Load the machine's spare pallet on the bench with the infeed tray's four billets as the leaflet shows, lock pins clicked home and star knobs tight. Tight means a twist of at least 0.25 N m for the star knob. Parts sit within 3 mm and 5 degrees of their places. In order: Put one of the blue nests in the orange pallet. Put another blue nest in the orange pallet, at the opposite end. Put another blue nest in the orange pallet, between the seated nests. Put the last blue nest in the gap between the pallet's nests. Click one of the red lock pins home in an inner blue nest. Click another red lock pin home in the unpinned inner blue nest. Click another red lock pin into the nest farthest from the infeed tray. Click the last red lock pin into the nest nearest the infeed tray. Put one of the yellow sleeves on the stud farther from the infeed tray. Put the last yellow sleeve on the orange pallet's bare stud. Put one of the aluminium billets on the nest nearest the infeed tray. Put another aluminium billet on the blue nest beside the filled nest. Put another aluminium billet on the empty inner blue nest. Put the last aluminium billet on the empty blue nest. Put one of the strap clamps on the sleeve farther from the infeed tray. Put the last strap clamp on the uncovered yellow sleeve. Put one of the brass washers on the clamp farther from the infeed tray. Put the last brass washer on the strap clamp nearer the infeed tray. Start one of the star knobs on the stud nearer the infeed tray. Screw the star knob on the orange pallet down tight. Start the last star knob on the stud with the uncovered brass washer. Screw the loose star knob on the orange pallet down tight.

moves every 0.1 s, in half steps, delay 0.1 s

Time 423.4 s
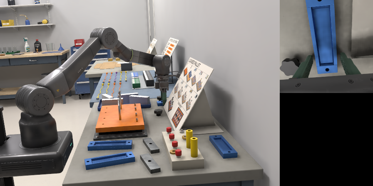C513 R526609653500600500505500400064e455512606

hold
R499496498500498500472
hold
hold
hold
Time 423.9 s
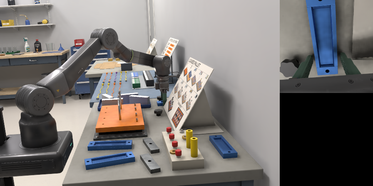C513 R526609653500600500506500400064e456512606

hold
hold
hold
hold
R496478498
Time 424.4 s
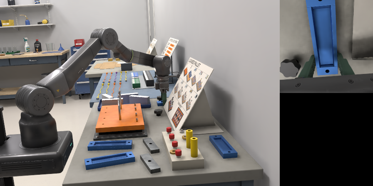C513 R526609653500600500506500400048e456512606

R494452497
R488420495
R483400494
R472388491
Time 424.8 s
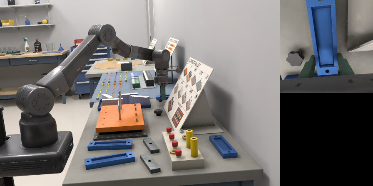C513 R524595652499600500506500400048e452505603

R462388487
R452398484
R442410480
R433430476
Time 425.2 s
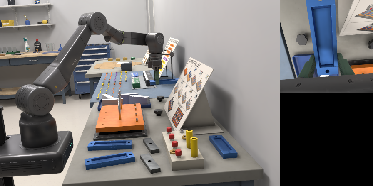C513 R514574650500600500506500400048e442491596

R425448470
R416468463
R410486457
R405504448
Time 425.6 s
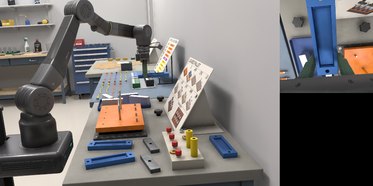C513 R497567642500600500506500400048e429478587

R404518442
R406528437
R408536433
R412542431499502498500
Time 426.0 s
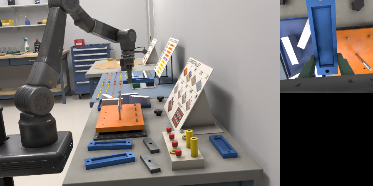C513 R477574630500600500506500400048e417468577

R418546430
R429552433500500500500
R443552441
R461542456
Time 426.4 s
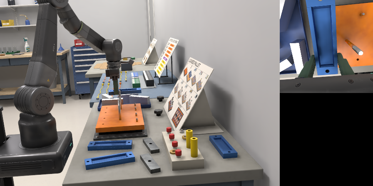C513 R461585616500600500506500400048e410465570

R474530471
R487514485
R496502493
hold
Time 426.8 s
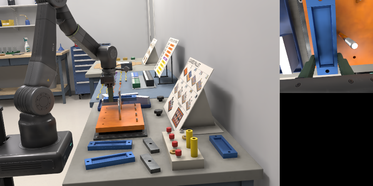C513 R458589613500600500506500400048e409464570

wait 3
R502498499
hold
hold
R499498498501500497500
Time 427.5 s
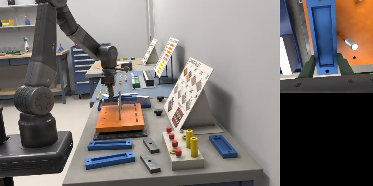C513 R458590613500600500506500400048e410465570

hold
hold
R500500496
R499506494
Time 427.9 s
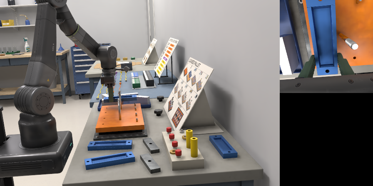C513 R458590613500600500506500400048e410465570

R499514494
R498520497
R499520498
R500520500
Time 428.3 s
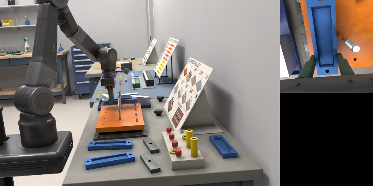C513 R458594612500600500506500400048e411466573

R501520497
R499518498
R499510498
hold
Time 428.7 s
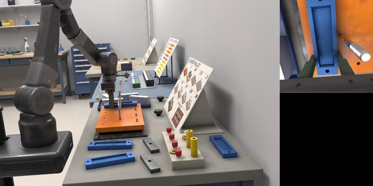C513 R458598612500600500506500400048e413467575

hold
R501500497500500500516
hold
hold
hold
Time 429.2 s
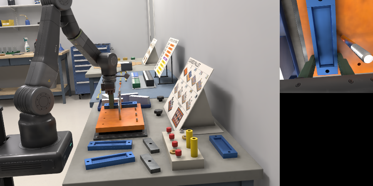C513 R458598612500600500506500400064e413467575

R498500497
hold
R499490498
R499472498
R498460489
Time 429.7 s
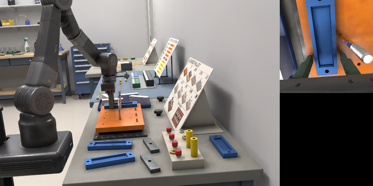C513 R458597612500600500506500400064e412466574

R497456471
R497458444
R498460416
R498466397500502500500
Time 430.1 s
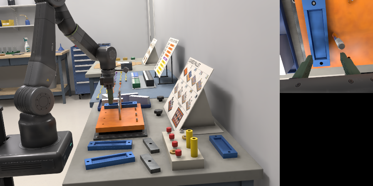C513 R457588604500600500506500400064e406462562

R499476387500504500500
R502484383498504501500
R506490383498504501500
R513494382500504500500
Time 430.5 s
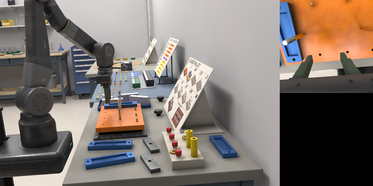C513 R457583580500600500503500400064e399459548

R515498383499504498500
R518502383497504499500
R522508383497504499500
R525512384497504499500
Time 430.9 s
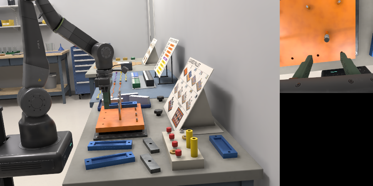C513 R461583556500600501500501400064e397458543

R529518386497504499500
R533524389
R536532391498504501500
R536540398
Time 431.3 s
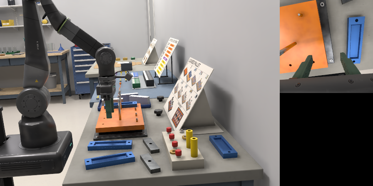C513 R466587532500600501498501400064e408460541

R534546411497502499500
R527544431
R520536454
R510522473
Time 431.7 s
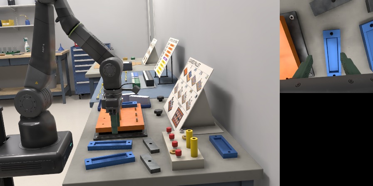C513 R473596515500600501496501400064e423464536

R503510489
hold
hold
hold
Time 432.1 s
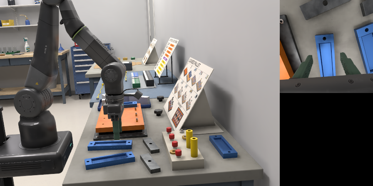C513 R474598512500600500496500400064e425464535

hold
hold
R499500503
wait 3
R498516501
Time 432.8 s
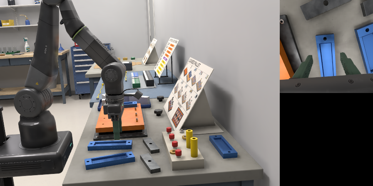C513 R474598513500600500496500400064e425464535

R498534501
R500542500
R500538500
R500530500
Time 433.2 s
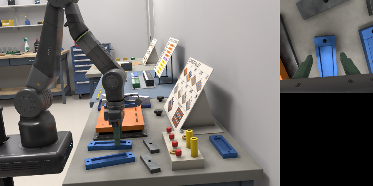C513 R474606513500600500496500400064e433468534

R498520501
R498510501
hold
R498500501
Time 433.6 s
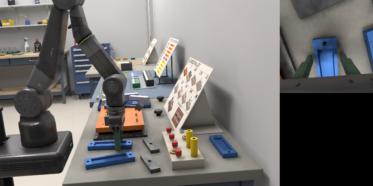C513 R474609513500600500496500400064e436469534

R498500501500500500472
hold
hold
hold
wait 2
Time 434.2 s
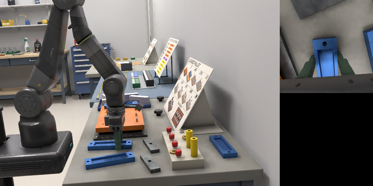C513 R474610513500600500496500400048e436469534

hold
hold
R499480503
R500460512
R504442530
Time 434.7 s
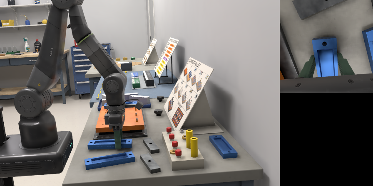C513 R474606514500600500496500400048e432467535

R507430552500498500500
R512420572500494500500
R513420583501492502500
R514434589501492502500
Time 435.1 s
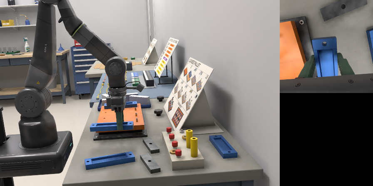C513 R476590528500600500500500400048e417462541

R515456590500492500500
R514486589500494500500
R514510580503494501500
R511524558
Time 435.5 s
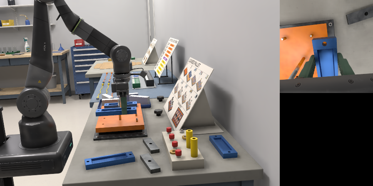C513 R480586546500600500505500400048e415461546

R506524538
R502514520
hold
hold
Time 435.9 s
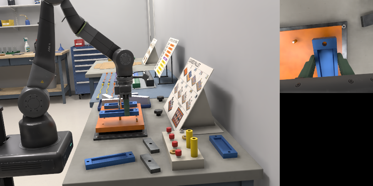C513 R481590551500600500505500400048e418463549

hold
hold
R500512500498498501500
R500524500
R499526498
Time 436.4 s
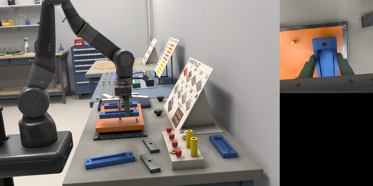C513 R481592551500600500506500400048e421463550

R497522499
R497522499
R497522499
R497512499
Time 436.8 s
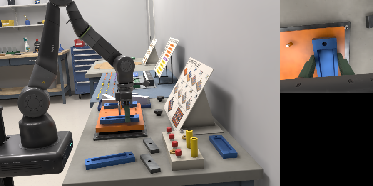C513 R481598551500600500506500400048e425465551

hold
hold
R499500498500500500516
hold
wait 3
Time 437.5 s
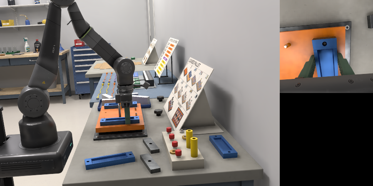C513 R481598551500600500506500400051e426465551

hold
R498490501
R498472501
R498460489
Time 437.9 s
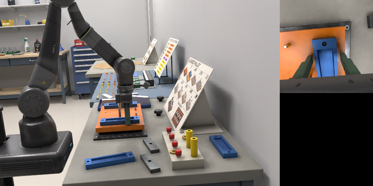C513 R481597551500600500506500400064e424464550

R495458468
R495464440500498500500
R493472412500492500500
R493480393500488500500
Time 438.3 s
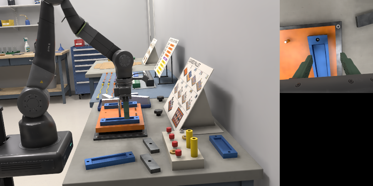C513 R480589542500600500507500400064e417462545

R492490382500488500500
R493498379498488501500
R493504379498488501500
R493512379497486499500
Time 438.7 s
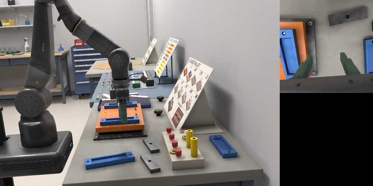C513 R479587518500600501516501401064e418462537

R491520380497486499500
R493528388497488499500
R494538402498492501500
R494540422498494501500
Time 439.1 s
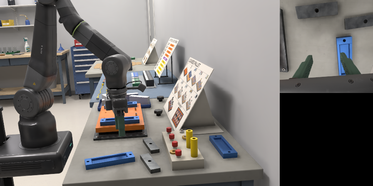C513 R477592493500600501525501403064e426466526

R497534446
R497522471
R498510489
hold
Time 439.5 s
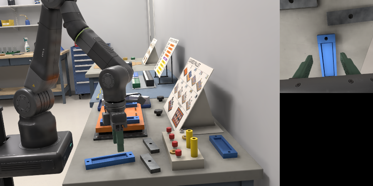C513 R476598483500600500527500404064e431468521

hold
hold
R498516501
R498534501
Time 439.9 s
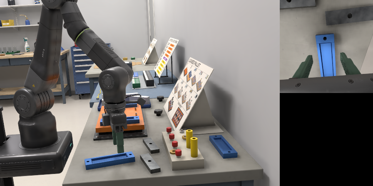C513 R476600483500600500527500404064e432469521

R500542500499500498500
R500538500
R498530501
R497522502
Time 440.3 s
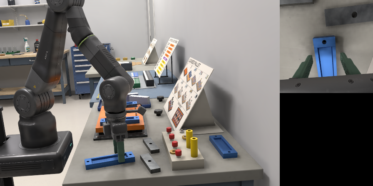C513 R476608483500600500527500404064e438472518

R499510503
hold
R498500501
R498500501500500500472
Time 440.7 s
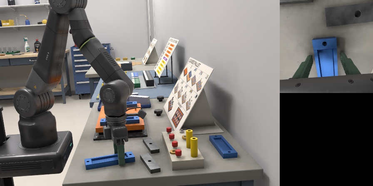C513 R476609483500600499527499404064e439473518

hold
hold
R498498501
hold
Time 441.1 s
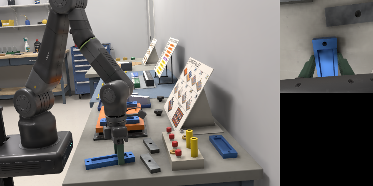C513 R476610483500600500527500404048e439473517

hold
R499480505
R498460513
R498436529
R499418547
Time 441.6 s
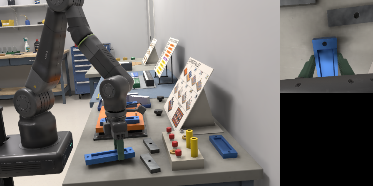C513 R476602486500600500527500404048e433469521

R500410567500504500500
R500412583500506500500
R502420596500506500500
R502428603501508502500
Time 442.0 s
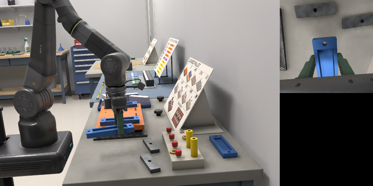C513 R477584502501600499523499403048e417462533

R501438610501508502500
R502446615500508500500
R503452616502510499500
R503452616503510501500
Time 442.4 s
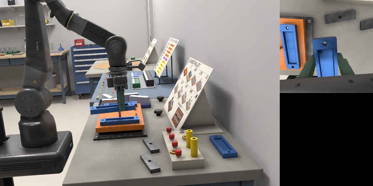C513 R478572526501600499517498401048e404459540

R503452616501510502500
R503454616501510502500
R503460616503508501500
R503468614502508499500
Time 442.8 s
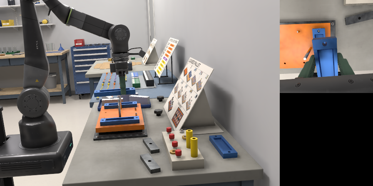C513 R479563551500600499510499400048e399459543

R503492600502506499500
R501520582501504502500
R502552559
R501578538
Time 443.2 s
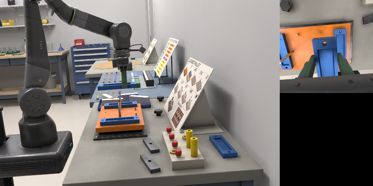C513 R479567569500600499506499400048e404459547

R501594518
R500598504
R500580500
R497552499
